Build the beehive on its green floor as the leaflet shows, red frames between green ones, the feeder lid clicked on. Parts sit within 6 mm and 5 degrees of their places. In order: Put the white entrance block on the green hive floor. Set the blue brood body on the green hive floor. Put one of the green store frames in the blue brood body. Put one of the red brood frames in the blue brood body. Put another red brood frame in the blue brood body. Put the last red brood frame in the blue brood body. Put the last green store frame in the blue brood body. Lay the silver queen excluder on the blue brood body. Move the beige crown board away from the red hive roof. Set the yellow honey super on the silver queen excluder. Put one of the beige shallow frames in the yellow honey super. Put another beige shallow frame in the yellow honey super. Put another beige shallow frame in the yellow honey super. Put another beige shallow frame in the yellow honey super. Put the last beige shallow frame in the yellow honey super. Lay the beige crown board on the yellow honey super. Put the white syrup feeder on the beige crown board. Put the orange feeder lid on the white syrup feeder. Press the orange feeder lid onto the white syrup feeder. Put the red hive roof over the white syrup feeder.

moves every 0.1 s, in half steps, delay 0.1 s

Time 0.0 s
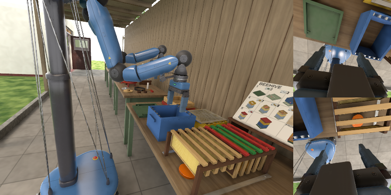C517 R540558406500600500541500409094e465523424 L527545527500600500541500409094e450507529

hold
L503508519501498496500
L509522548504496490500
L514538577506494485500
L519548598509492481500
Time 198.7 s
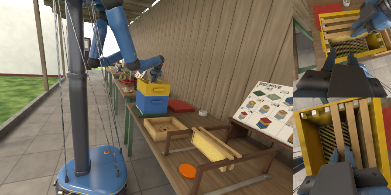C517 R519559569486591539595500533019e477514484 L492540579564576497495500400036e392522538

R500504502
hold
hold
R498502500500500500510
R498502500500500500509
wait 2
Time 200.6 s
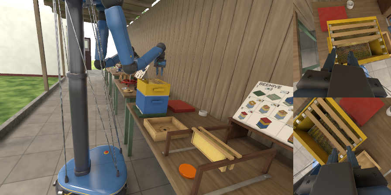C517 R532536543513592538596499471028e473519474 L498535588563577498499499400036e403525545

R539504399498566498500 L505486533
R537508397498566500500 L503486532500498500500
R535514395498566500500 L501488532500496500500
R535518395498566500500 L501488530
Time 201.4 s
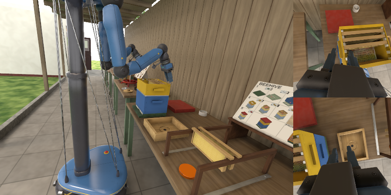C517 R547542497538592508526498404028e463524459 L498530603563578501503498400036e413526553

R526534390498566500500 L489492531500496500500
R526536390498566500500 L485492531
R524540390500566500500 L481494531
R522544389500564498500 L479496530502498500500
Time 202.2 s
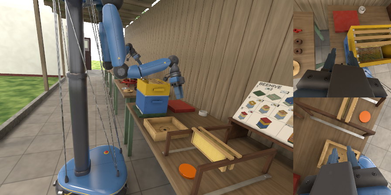C517 R558561445526592470428498431028e465524453 L489527617564577503507498400036e416525558

R514562389498564498500 L465500529
R514564389498564498500 L461502529502498500500
R511560401498556498500 L462502527
R507548424500542498500 L470502520
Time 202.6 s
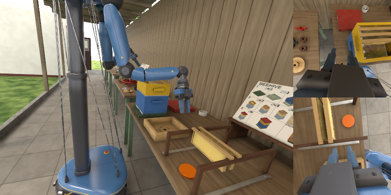C517 R560575421510591461404499472028e474522449 L481527624564577505508499400036e415525559

R502532454500526498500 L481502512
R500514482498512498500 L490500505
hold
hold
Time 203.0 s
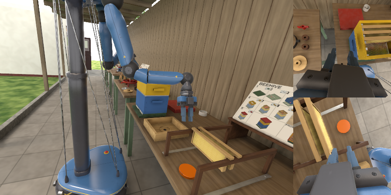C517 R561579415506591460401500484028e477521448 L478528625564577505508500400036e415525560

hold
hold
hold
B499495503
L500500500 B498486507
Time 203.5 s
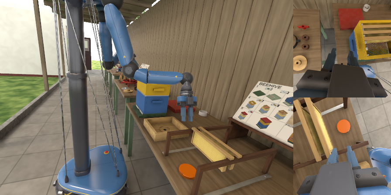C517 R561579415507591459401500484028e477521447 L478528625563577505508500400036e415525559

B496475512
B494466516
B493460519
B493455522
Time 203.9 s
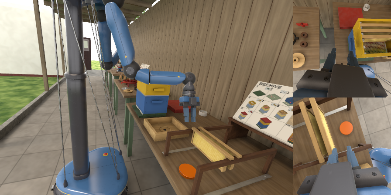C517 R566579410508591459402500480028e482521437 L475528617563577507513499401036e415525546

B493453523
B493452524
B493455523
B494460520
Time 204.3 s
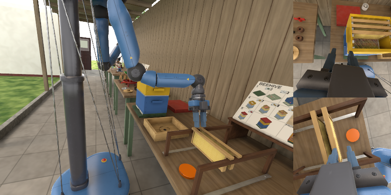C517 R576579400511591461404500473028e491521421 L470528599563577512520500402036e416525525

B495466517
R500498502 B496473514
B497482509
B498492504
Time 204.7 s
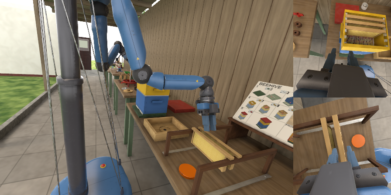C517 R583580394513591461405500468028e496521413 L468527588562577515524500403036e417525514

hold
hold
hold
hold
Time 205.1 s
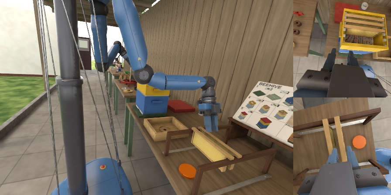C517 R584579394513591461405500468028e497521412 L468528588562577515525499403036e417525512

hold
R504526493500500500506 B500500500
R506548493
R502556499
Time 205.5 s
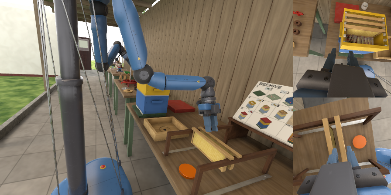C517 R585583393513591461405500467028e498521412 L468527587562577516525500403036e417525512

R501552502
R502544501
R501534498
R499518498
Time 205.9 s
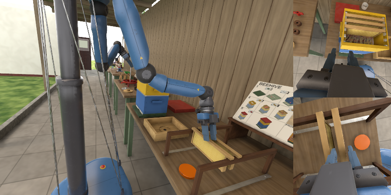C517 R585593393513591461405500468034e500520412 L468528588562577515525499403036e417525512

hold
hold
hold
hold
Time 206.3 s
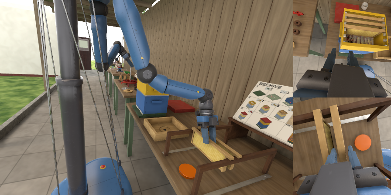C517 R585596393513591461405500468034e500520412 L468528587562577516525500403036e417525512

R500500500
R500500500502500501466
hold
hold
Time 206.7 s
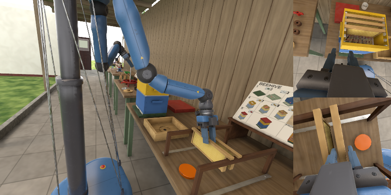C517 R585596393513591461405500467034e500520412 L468528587562577516525500403036e417525512

R500500500
hold
hold
R500486500
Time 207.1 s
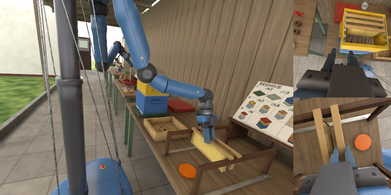C517 R585595393513591462405500467019e500520412 L468528587562577516525500403036e417525512

R500462500
R500434500
R500406500
R499390504498498499500
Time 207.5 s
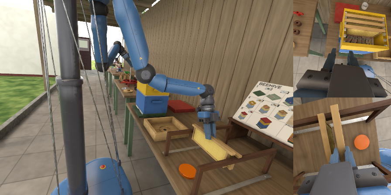C517 R585585393513592462405500467019e498521412 L468528587562577516525500403036e417525512

R498386508498494499500
R494396530499482502500
R492410564499464502500
R486424594500450500500
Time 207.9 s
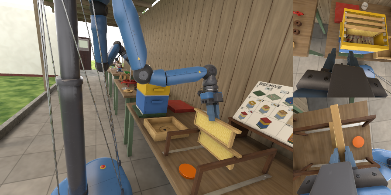C517 R585563396516591463408500461019e496521413 L468528587562577516525500403036e417525512

R480438610500442500500
R474450617500438500500
R471458619500436500500
R467466618499436502500
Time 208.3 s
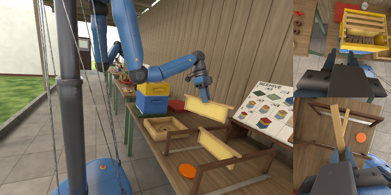C517 R579548422532591474437500423019e488523417 L468528587562577516525500403036e417525512

R467470620500436500500
R465474621500434500500
R462476622502434501500
R458476623502436501500
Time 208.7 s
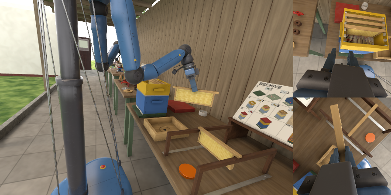C517 R572541448540591492481500402019e485524420 L468528587562577516525500403036e417525512

R456478623500436500500
R453480624500434500500
R451480624502434501500
R447482625501436502500
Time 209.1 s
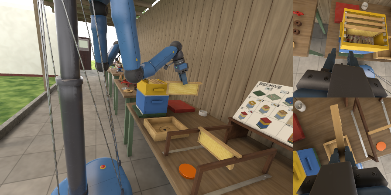C517 R563537472540591509523499403019e485523424 L468528587562577516525500403036e417525512

R445484624499436502500
R443486624500436500500
R441486623502436501500
R438486620502438501500
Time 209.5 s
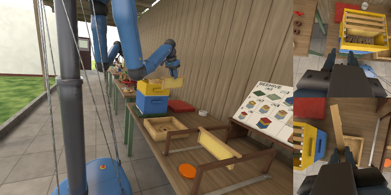C517 R550533502529591528570499429019e488520435 L468528587562577516525500403036e417525512

R436486620502438501500
R434486619502438501500
R433488617500440500500
R431488614500442500500
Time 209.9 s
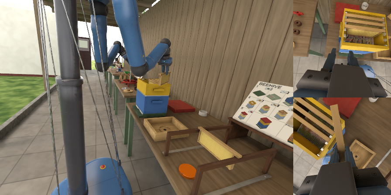C517 R537531525515591538593500463019e490516444 L468528587562577516525500403036e417525512

R427490613502442501500
R426490611502444501500
R426490609502446501500
R432492594502452501500
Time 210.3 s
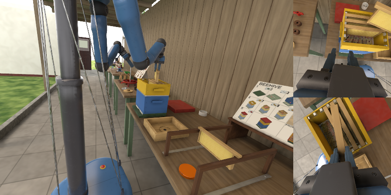C517 R522529549498591541600500505019e491508459 L468528587562577516525500403036e417525512

R444494572500464500500
R464496544500478500500
R485498519
R497498503502498501500
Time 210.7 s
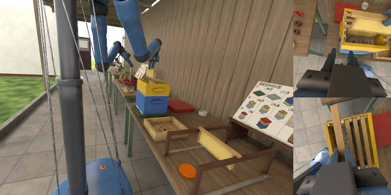C517 R510528565487592538595500532019e491498471 L468528588562577516525500403036e417525512

hold
hold
R504540501
R503578503502502501500
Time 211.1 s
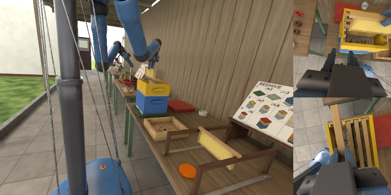C517 R510528566487591539594500533019e491499471 L468528587562577516525500403036e417525512

R501594502504502501500
R501592502504500501500
R500580500
R501560498
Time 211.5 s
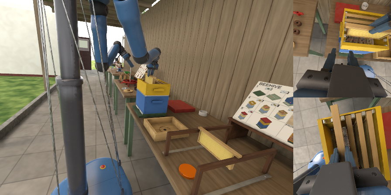C517 R510549566486590540594500533019e490502468 L468528587562577516525500403036e417525512

R499538496
R500522494
R501516496498500499500
R501516498496500499500
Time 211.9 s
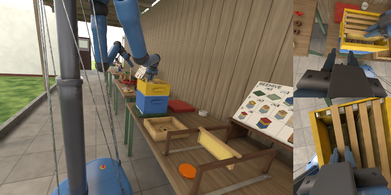C517 R510556566486590541594500533019e490503467 L468528587562577516525500403036e417525512

R500512500496500499500
R499508502
R499502502
hold
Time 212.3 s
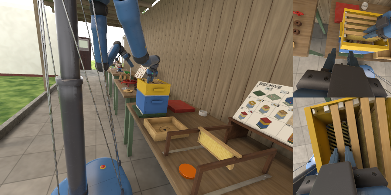C517 R510559566486591539594500533019e490501469 L468528587562577516525500403036e417525512

hold
R498502499500500500510
R498502499500500500509
hold
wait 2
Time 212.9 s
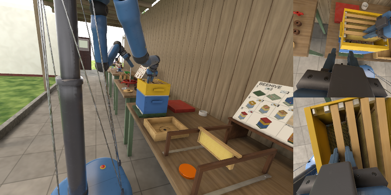C517 R510560566487591538594500533028e490501468 L468528587562577516525500403036e417525512

R500498500
R502478501
R502446501
R509422490500506500500
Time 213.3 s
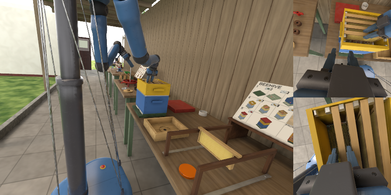C517 R510554566487591539594500533028e490501468 L468528587562577516525500403036e417525512

R520410472498516499500
R536418449498530499500
R555438423498544499500
R569460402496554501500
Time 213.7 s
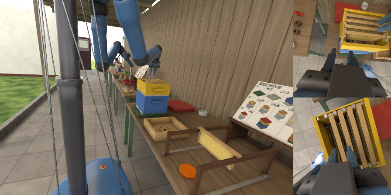C517 R516538558494592540599500516028e490504465 L468528588562577515525499403036e417525512

R573478395496560501500
R571492392496562501500
R570502390496562501500
R570508388496562501500
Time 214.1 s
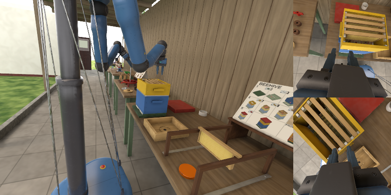C517 R532533535510593537596500472028e490513452 L468528587562577516525500403036e417525512

R568514388498562501500
R569520386498562499500
R567524385496562499500
R565526387498562501500
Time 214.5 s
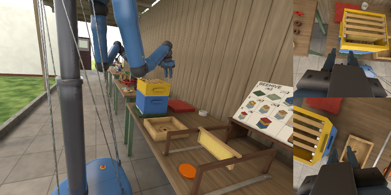C517 R549537507526593525569500427028e489519437 L468528587562577515525500403036e417525512

R563528386498562501500
R561532386498560499500
R558534387498560499500
R554534386500560500500
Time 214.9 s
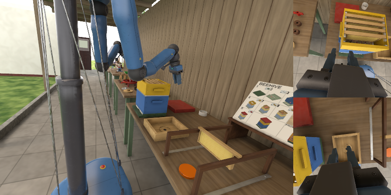C517 R560543485533594512534500406028e488521430 L468528587562577516525500403036e417525512

R552536385499560498500
R552538385499560498500
R552542387498560499500
R550544387499558498500
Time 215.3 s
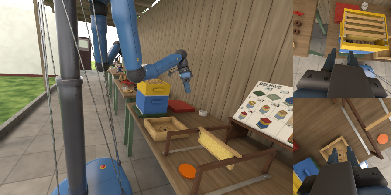C517 R572551460535593496489500401028e487523423 L468528587562577516525500403036e417525512

R550544387499558498500
R546544388499558498500
R545546390499558498500
R543548389499558498500
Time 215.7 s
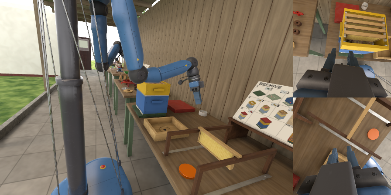C517 R584563432530593479443500418028e492522419 L468528587562577516525500403036e417525512

R543548389497556497500
R539552390497556497500
R536552392497554497500
R533546405496548499500
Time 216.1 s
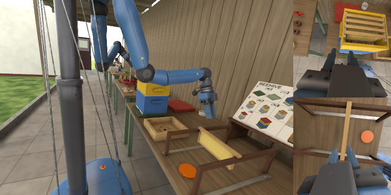C517 R593574408520592466414500449028e502519416 L468528587562577516525500403036e417525512

R525536428496536499500
R513522456499522498500
R505508483499510498500
R501500498
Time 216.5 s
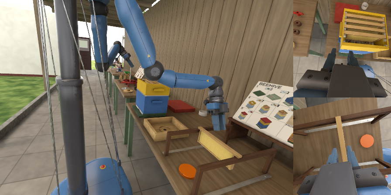C517 R596579397513591462406500467028e509516414 L468528587562577516525500403036e417525512

hold
hold
hold
R500524500502500501506
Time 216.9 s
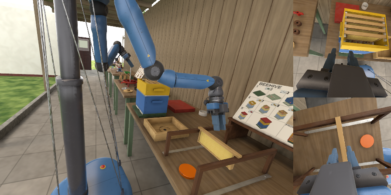C517 R596579397514591461406500467028e509516414 L468528587562577516525500403036e417525512

R500548500
R500558500
R500556500
R500546500
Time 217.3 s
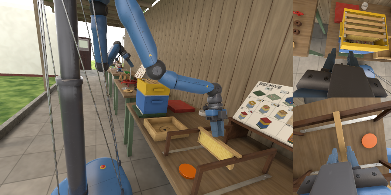C517 R596591397513592462406500467034e512514414 L468528587562577516525500403036e417525512

R500532500
R498516499
R498504499
hold
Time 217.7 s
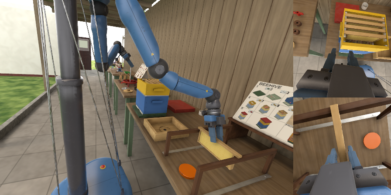C517 R596596397514592462406500467034e513514414 L468528587562577516525500403036e417525512

hold
hold
hold
R500500500500500500466
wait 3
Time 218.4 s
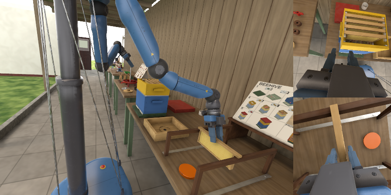C517 R596596397514592462406500467031e513514414 L468528587562577516525500403036e417525512

hold
hold
R500486500
R500460500
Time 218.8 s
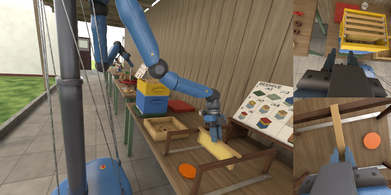C517 R596595397513592462406500467019e513514414 L468528587562577516525500403036e417525512

R500432500
R500404500
R499388504499498502500
R497384510498494501500
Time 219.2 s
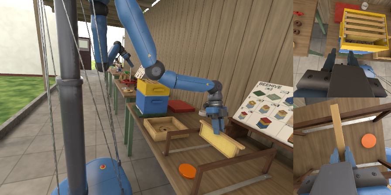C517 R596578397514592462406501467019e508516413 L468528587562577516525500403036e417525512

R492390531498482499500
R483404564500464500500
R474422590499448502500
R467438605499440502500
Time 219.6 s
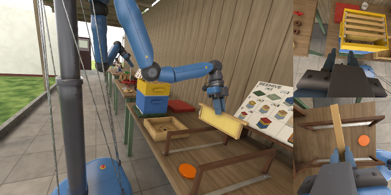C517 R594555407521591466415501448019e502519416 L468528587562577516525500403036e417525512

R461450612500436500500
R458458615500434500500
R456466615499434502500
R453472616499436502500
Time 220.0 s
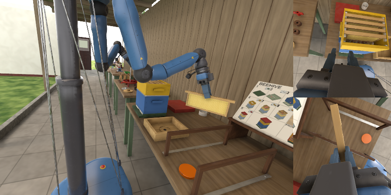C517 R585545432535591479449500414019e493522420 L468528587562577516525500403036e417525512

R451474616502436501500
R447476618502434501500
R442478619500434500500
R440480619500434500500
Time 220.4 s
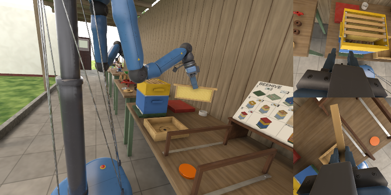C517 R575540454540591495489500401019e489522422 L468528587562577516525500403036e417525512

R438482620501434502500
R433482621501434502500
R432484619502436501500
R432486619500436500500
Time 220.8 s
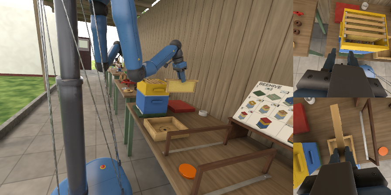C517 R559535483536592517543500410019e487522428 L468528587562577516525500403036e417525512

R430486618500438500500
R426486617502438501500
R424488617502438501500
R423488614502440501500
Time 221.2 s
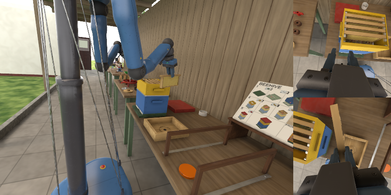C517 R546532505527592530576499435019e487520434 L468528587562577516525500403036e417525512

R421488612501440502500
R419490611499440502500
R418492609500444500500
R416492608502444501500
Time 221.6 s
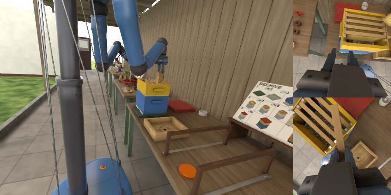C517 R529530530510592538597500475019e489516447 L468528587562577516525500403036e417525512

R415490606502446501500
R414492600502448501500
R424494588502454501500
R439494569500464500500
